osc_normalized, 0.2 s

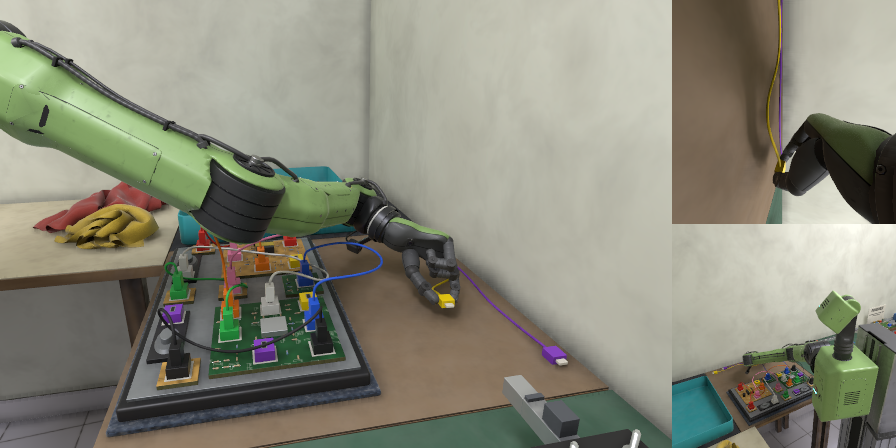R 229 -731 33, -80 -30 -52, 33 -94 3, 6, tips 15 32 124, 16 62 125, 7 44 64, -10 42 56. Base. Camera -405 -667 359, 94 15 -32, 15 -99 -1

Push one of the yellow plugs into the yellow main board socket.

[0.168, 0.216, 0.003, 0.061, -0.060, 0.030, 1.00, 0.001, 0.025, -0.010, -0.001, -0.021, -0.009, 0.000, 0.000, 0.000, 0.000, 0.000, 0.000, 0.000, 0.000, 0.000]
